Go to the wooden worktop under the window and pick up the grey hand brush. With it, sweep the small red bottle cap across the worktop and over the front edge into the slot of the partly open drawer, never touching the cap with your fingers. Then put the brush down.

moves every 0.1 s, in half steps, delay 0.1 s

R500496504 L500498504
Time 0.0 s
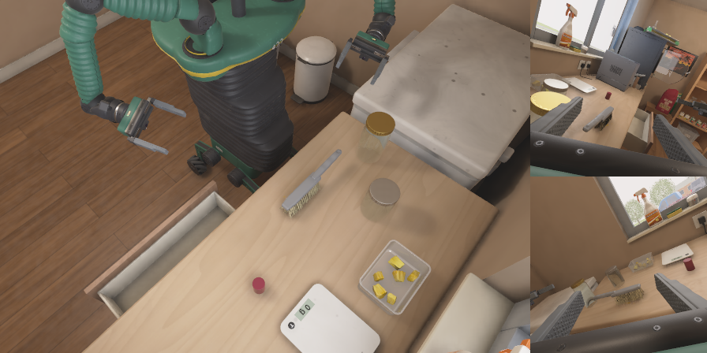C559 R437694404592507462462529412110e395616448 L572693460453507412412483545110e583617545

B501497500
B502489500
L498496500 B504479500
R494502494 B507468500
B509458500
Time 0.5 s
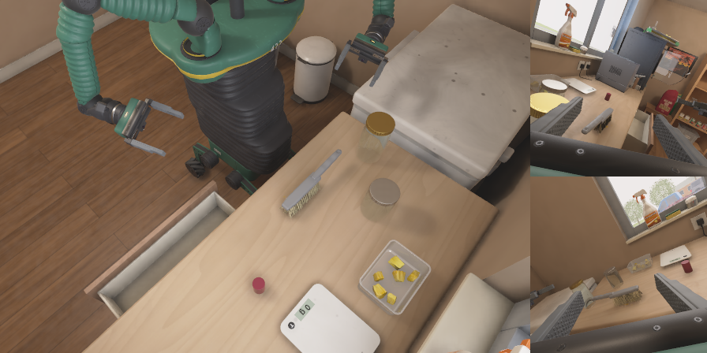C559 R435693402592507462462528412110e393616444 L570693458453506412412482545110e580617542

B511450501
B512444501
B513440500
B514437500
B514435500
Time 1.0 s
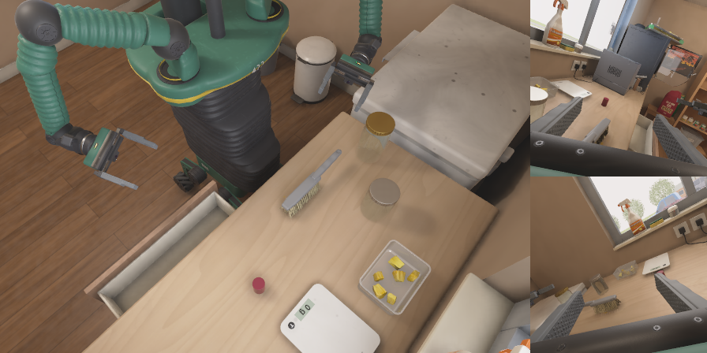C559 R418694372592507462462529412110e378617419 L553693429453507412412482545110e566616517

B514435500
B513438501
B512443501
B511449500
B510456500
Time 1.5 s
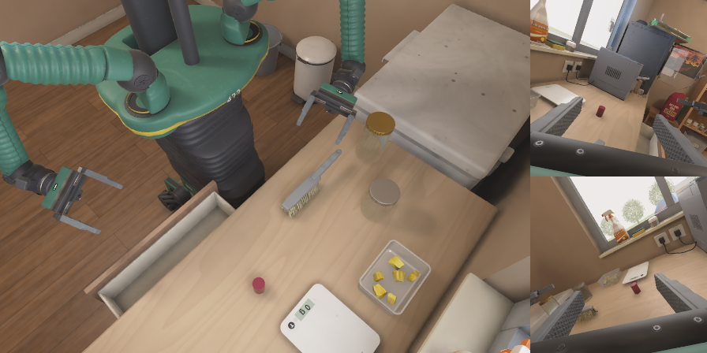C559 R401694342593507463462529412110e361616389 L535693399454508412412482545110e549617487

B508465500
B505475500
B503485500
hold
hold
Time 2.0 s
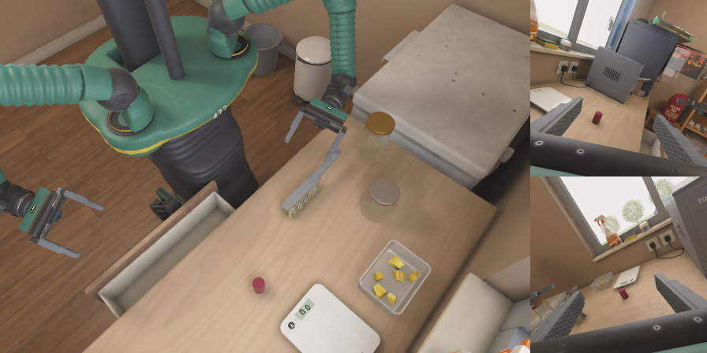C559 R394694329593507463462529412110e353615374 L528693386454508412412483545110e540617473

hold
hold
hold
hold
hold
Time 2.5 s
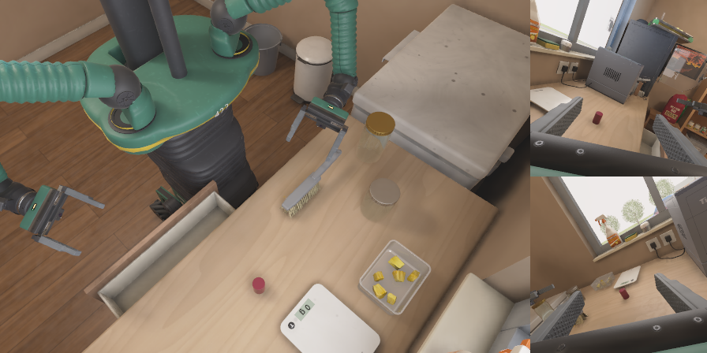C559 R394694330592507463462528412110e352616374 L529693387454507412412482545110e540617472

hold
hold
L504506506504502494497
L508514510512506488492
L514524514518508482500
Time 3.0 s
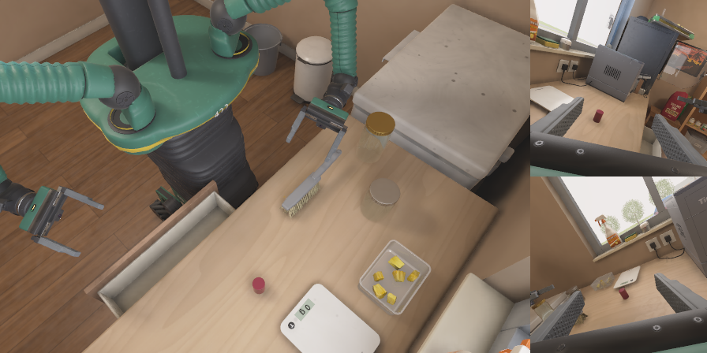C559 R394694330592507463462529412110e352616374 L529694387453510412412484545102e539616472

L518530516522510478494
L520534518526512476500
L520534520528512474494
L520532520526512474500
L520532518526512474495
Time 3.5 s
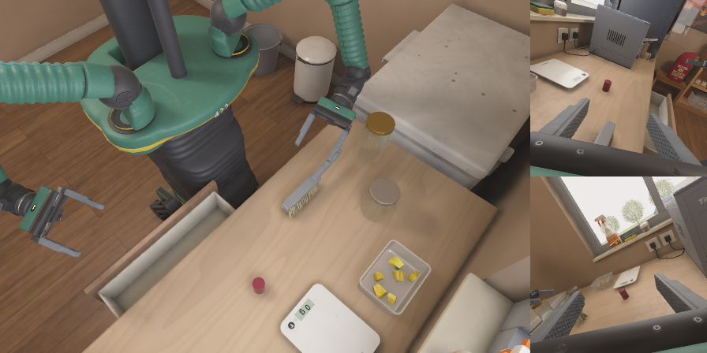C559 R394694330592507463462529412110e352616374 L534703391450538423415491551090e535611468

L520532518526512474500
L520532518528512472494
L518530520528512472500
L520532520526512474495
L526540524526512474500
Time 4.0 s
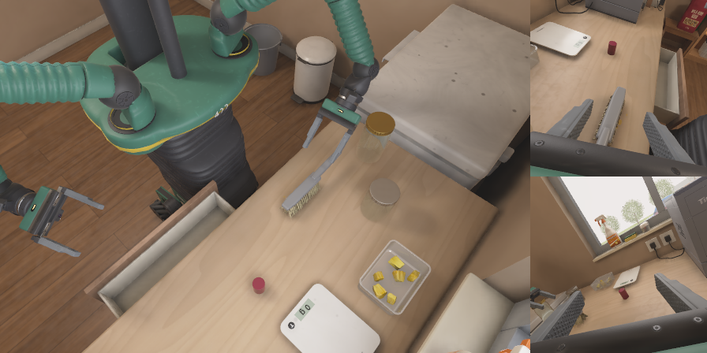C559 R394694330592507463462529412110e352616374 L538711395454564439419497558079e528606462

L532550528526512474494
L532554528526512474500
L530552524526510476500
L522540518520508480500
L514526514514506484500
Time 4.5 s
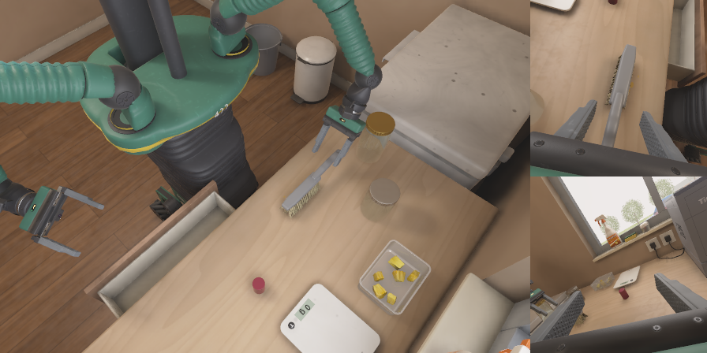C559 R394694330592507463462529412110e352616374 L547725401466586462425500567068e525607454

L508512510
L502502506504500498497
L500498504502500500500
hold
hold
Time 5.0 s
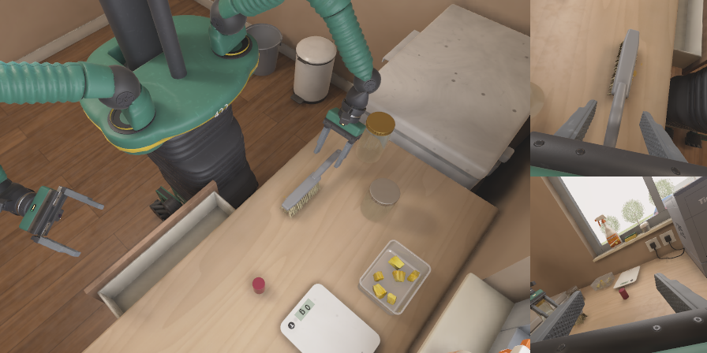C559 R394694330592507463462529412110e352616374 L548727402469590468427500568068e524608451

hold
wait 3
L500496502
L500494504
hold
hold
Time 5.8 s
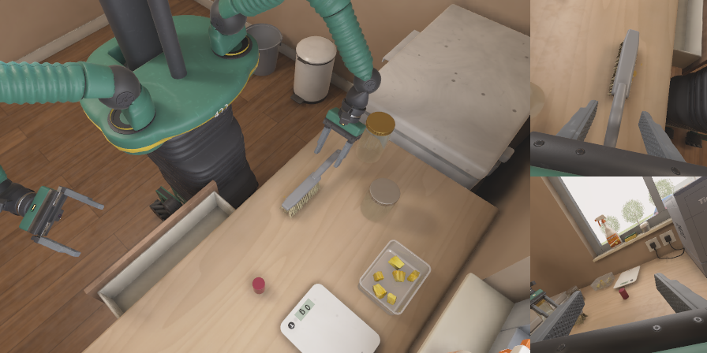C559 R394694330592507463462529412110e352616374 L548727402470590468427500568065e524607451

hold
L496518500498500500496
L494540496498500500487
L492558494500500500500
L492566494500500498496
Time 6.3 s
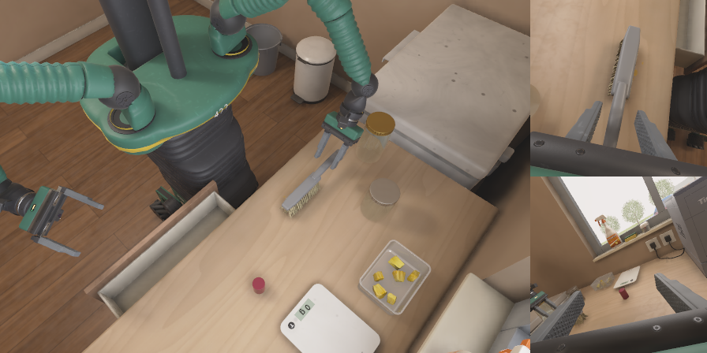C559 R394694330592507463462529412110e352616374 L547733402469589467427500568052e526610450

L492560496
L494544496
L498522500
L500506502
hold
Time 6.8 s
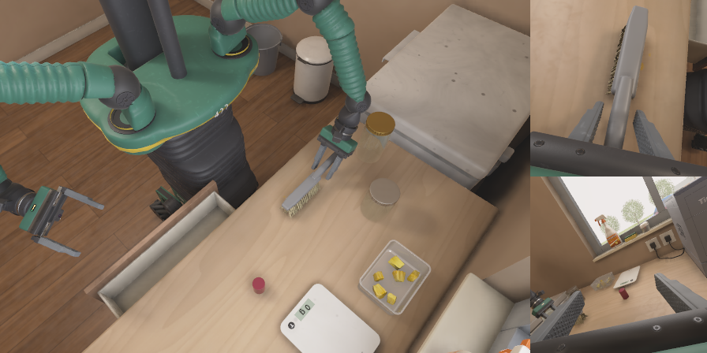C559 R394694330592507463462529412110e352616374 L546745400470590468427500569048e531618447

L500496502500502500460
L500498502500502500460
L500498502500500500461
hold
hold
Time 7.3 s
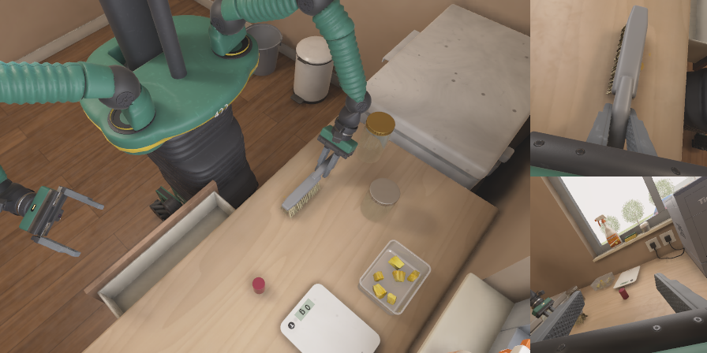C559 R394694330592507463462529412110e352616374 L546745400470590468428500569022e531619447

hold
L496474496
L494450484
L487428462
L477420442
L469434418498496502500
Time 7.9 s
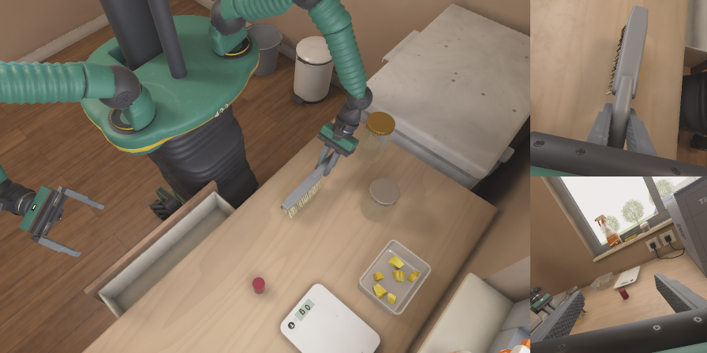C559 R394694330592507463462529412110e352616374 L545737396470590468427500569022e526613446

L467458404498492502500
L465480396498490502500
L466492392498490500500
L466498392498490500500
L466498392496490500500
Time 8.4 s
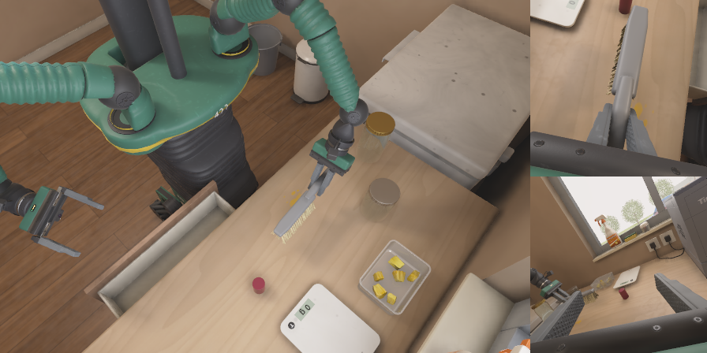C559 R394694330592507463462529412110e352616374 L536728371472590467423500564022e516613436

L464498393496492502500
L464498393496492502500
L466498394496490500500
L467498400496490500500
L473498420496494500500
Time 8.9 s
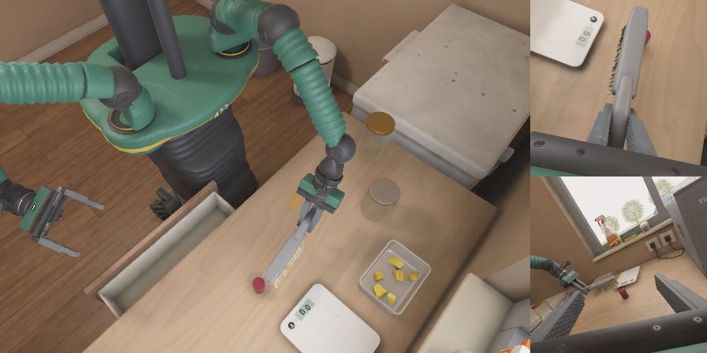C559 R394694330592507463462529412110e352616374 L526728342475590465418500557022e508624422

L483498444496496500500
L492496472
hold
hold
hold
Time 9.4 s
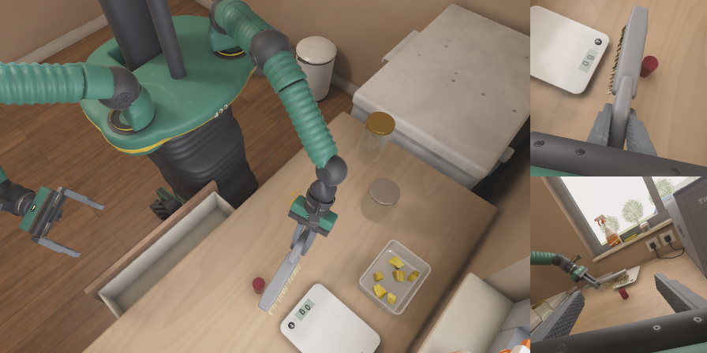C559 R394694330592507463462529412110e352616374 L522729329477590463416500554022e504633417

hold
hold
L500516504498500502500
L502540504
L502560506
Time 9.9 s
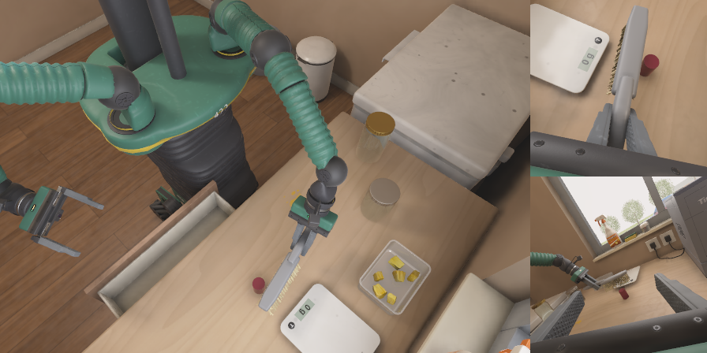C559 R394694330592507463462529412110e352616374 L522732329476590463416500554022e504634416

L500566506
L490550512
L476526520498502500500
L466504526498506500500
L458496531498508502500
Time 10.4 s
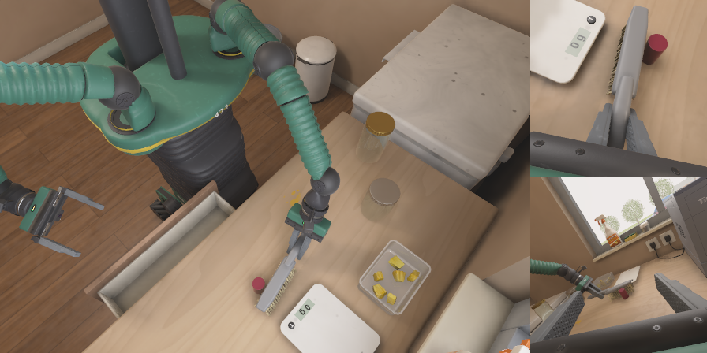C559 R394694330592507463462529412110e352616374 L520745331476590463416500554022e506640415

L451494535500508502500
L443496539500508502500
L441496543500510502500
L441494545500510502500
L443494547500510502500
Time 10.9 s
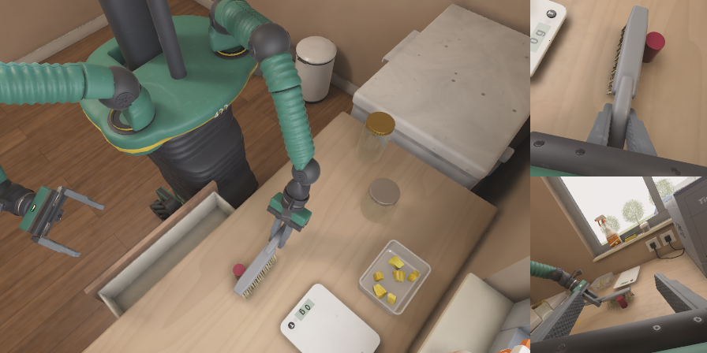C559 R394694330592507463462529412110e352616374 L507745340473590464420500560022e504630418

L443494547500510500500e486468508
L445496547498510502500
L445496547498510502500
L447496549500510502500
L447494549500512502500
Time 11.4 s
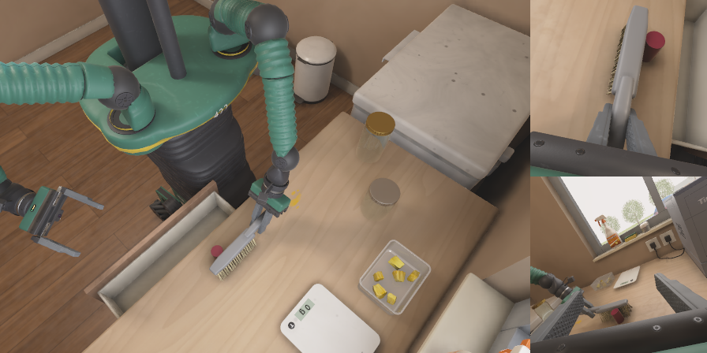C559 R394694330593507463462529412110e352616374 L493745352470589466426501567022e502621421

L447494551500510502500
L451496551500510502500
L457496545500508502500
L465496536498506502500
L480494522498504500500
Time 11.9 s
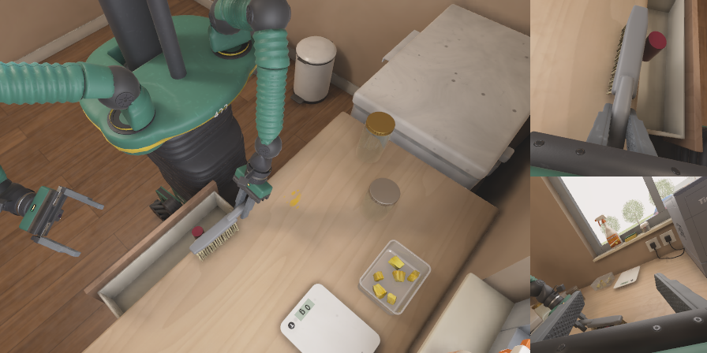C559 R394694330593507463462529412110e352616374 L479745365467590470432500573022e503616425

hold
L498496502500502502500
hold
hold
hold
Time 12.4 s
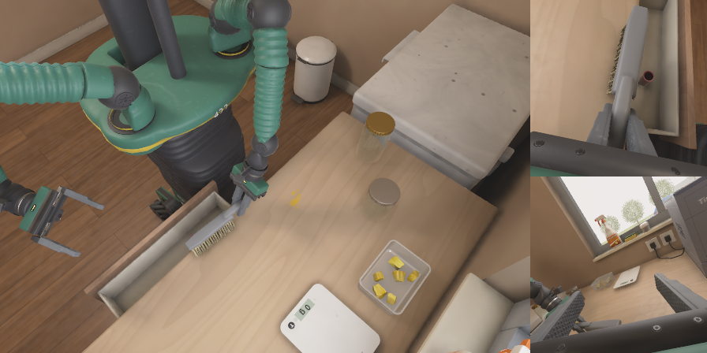C559 R394694330592507463462529412110e352616374 L477745367467590471434500575022e504615425

L514482490
L532470474
L553470453
L565478441498498500500
L561492445
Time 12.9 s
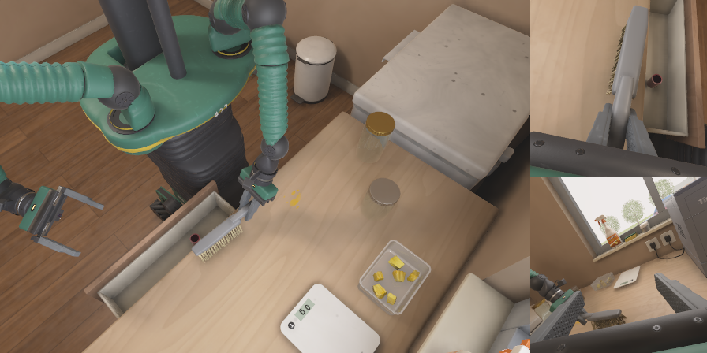C559 R394694330592507463462529412110e352616374 L483741361467590471434500575022e501615425

L547508459498498500500
L528520474
L518524486
L508514494
hold
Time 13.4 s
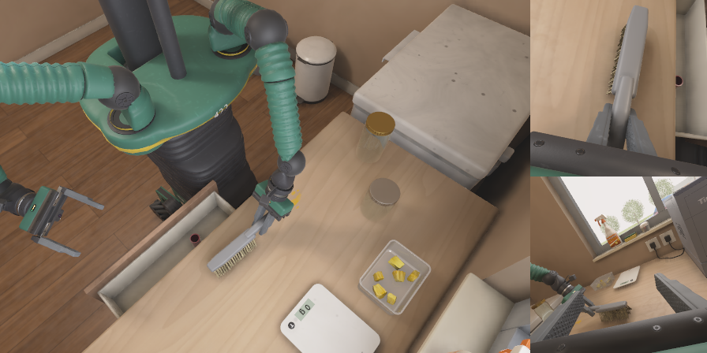C559 R394694330592507463462529412110e352616374 L494745351467590471433500574022e502623420

hold
hold
hold
L500498502500500500524
hold
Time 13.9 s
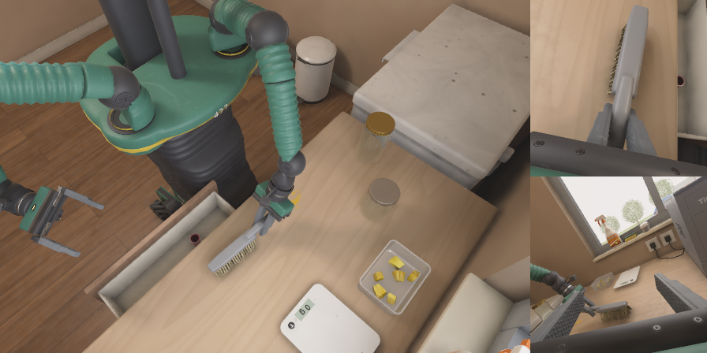C559 R394694330592507463462529412110e352616374 L494745350467590470433500574023e502624420

hold
hold
L504488506500500500511
L510470512
L520444520500500500522
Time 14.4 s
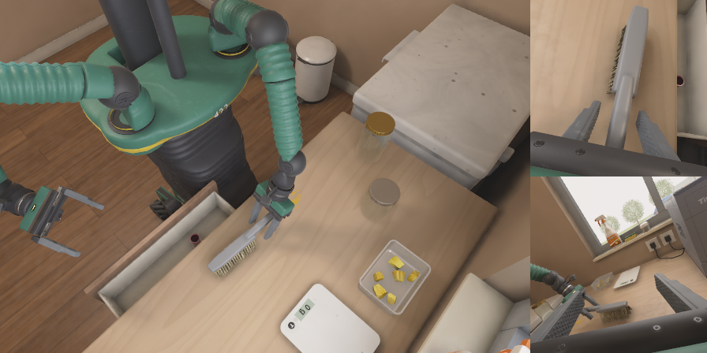C559 R394694330592507463462529412110e352616374 L495744351467590471433500574057e502624420

L526422528
L532408532500500500530
L534406534
L530418530500500500517
L522440522
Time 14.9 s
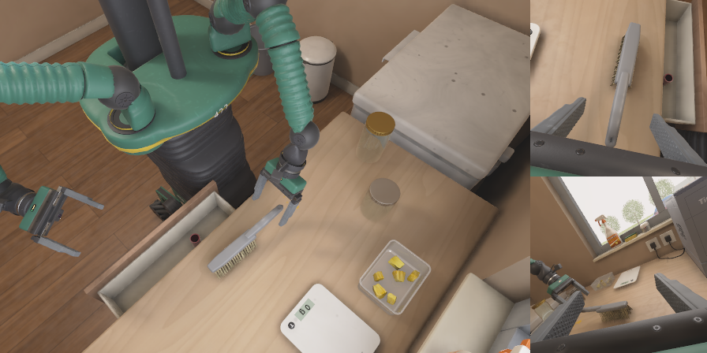C559 R394694330593507463462529412110e352616374 L502723358468590470433501574107e502609429

L514462514
hold
hold
hold
hold
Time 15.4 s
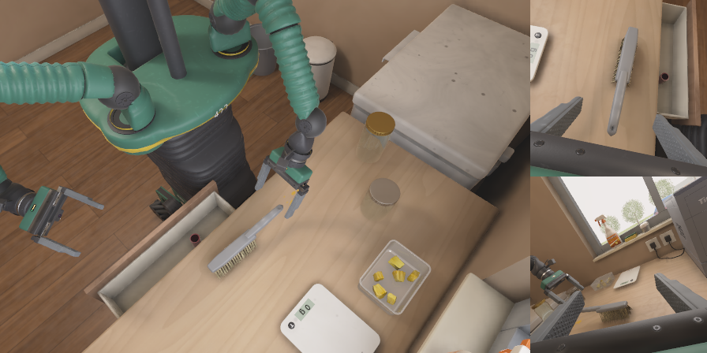C559 R394694330592507463462529412110e352616374 L505717360468590470433500574110e501604433

hold
hold
hold
hold
hold
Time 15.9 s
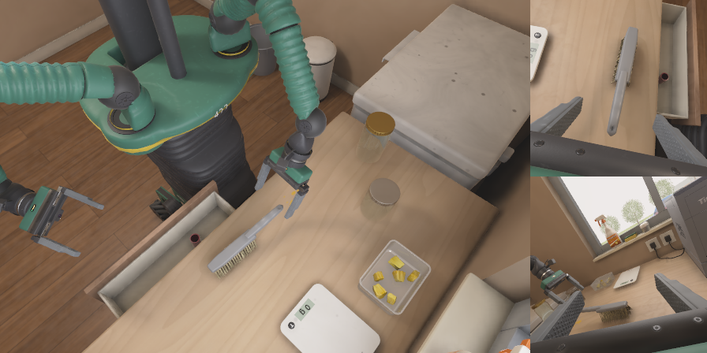C559 R394694330592507463462529412110e352616374 L505717360468590470433500574110e501604433

hold
hold
hold
hold
hold
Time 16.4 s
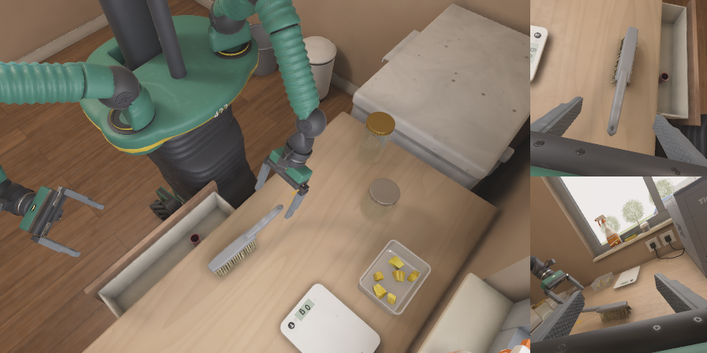C559 R394694330592507463462529412110e352616374 L505717360468590470433500574110e501604433

done
